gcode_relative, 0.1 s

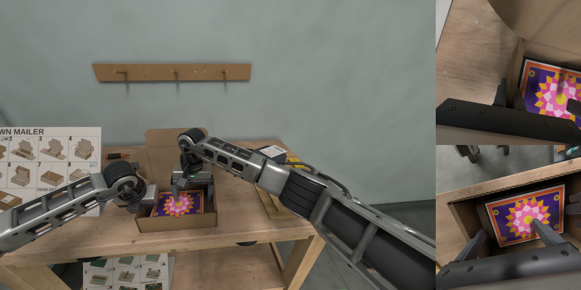R 502 47 942, 0 7 -100, -1 100 7, 100. L 505 200 901, 36 0 -93, 1 -100 0, 9. Base. Camera 131 -7 1330, 88 -7 -47, -8 -100 0

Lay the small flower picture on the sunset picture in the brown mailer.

T1 G91 G1 X0.1 Y-0.1 Z13.3
T2 G91 G1 X0.0 Y0.0 Z0.0 A0.0 B0.0 C0.0 S4.5
